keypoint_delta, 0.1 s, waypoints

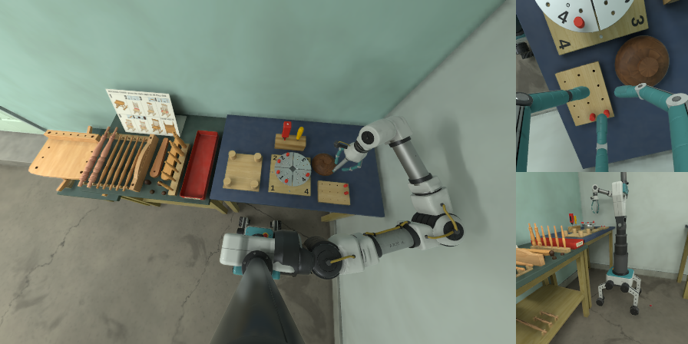R 391 784 327, 0 100 0, 79 0 61, 38, tips 0 -25 199, 22 13 200, -22 13 200. Base. Camera 1850, -1 93 36, 100 1 0

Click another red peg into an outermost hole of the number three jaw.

R610612468503499505500499495t500500501i500500500m500500500 B500500500
